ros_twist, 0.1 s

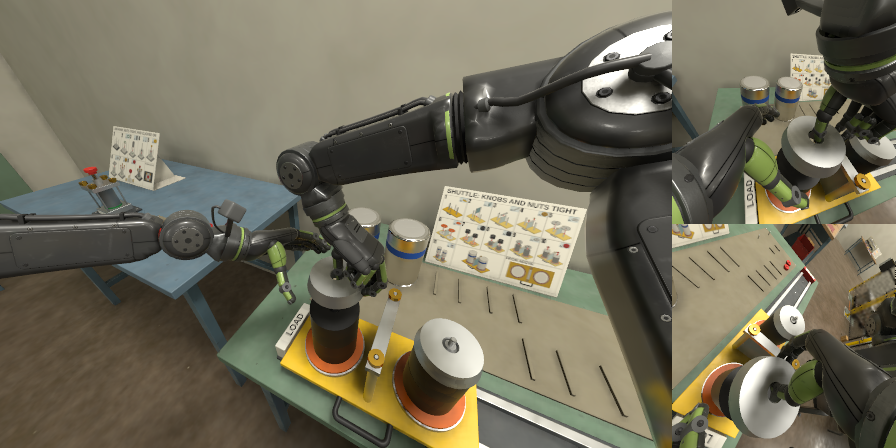R 394 -30 299, -5 13 -99, -37 -93 -10, 34, tips 15 22 124, 24 71 125, 6 72 126, -10 43 56, -22 42 51. L 427 51 291, -26 -66 -71, -92 39 -3, 96, tips 15 24 116, 21 -117 116, 4 -118 118, -12 -119 114, -28 -116 94. Base. Head 0 34. Camera 112 3 622, 82 0 -57, 0 -100 0

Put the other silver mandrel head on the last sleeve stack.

right_twist: {linear: {x: 0.000, y: 0.000, z: 0.000}, angular: {x: 0.00, y: 0.00, z: 0.00}}
right_gripper: {position: 0.020}
right_thumb: {thumb_x: 0.000, thumb_y: 0.000, thumb_z: 0.000}
right_index: {index_x: 0.000, index_y: 0.000, index_z: 0.000}
right_middle: {middle_x: 0.000, middle_y: 0.000, middle_z: 0.000}
right_ring: {ring_x: 0.000, ring_y: 0.000, ring_z: 0.000}
right_little: {little_x: 0.000, little_y: 0.000, little_z: 0.000}
left_twist: {linear: {x: 0.000, y: 0.000, z: 0.000}, angular: {x: 0.00, y: 0.00, z: 0.00}}
left_gripper: {position: 0.096}
left_thumb: {thumb_x: 0.000, thumb_y: 0.000, thumb_z: 0.000}
left_index: {index_x: 0.000, index_y: 0.000, index_z: 0.000}
left_middle: {middle_x: 0.000, middle_y: 0.000, middle_z: 0.000}
left_ring: {ring_x: 0.000, ring_y: 0.000, ring_z: 0.000}
left_little: {little_x: 0.000, little_y: 0.000, little_z: 0.000}
cmd_vel: {linear: {x: 0.000, y: 0.000}, angular: {z: 0.00}}
head: {pan: 0.00, tilt: 0.00}
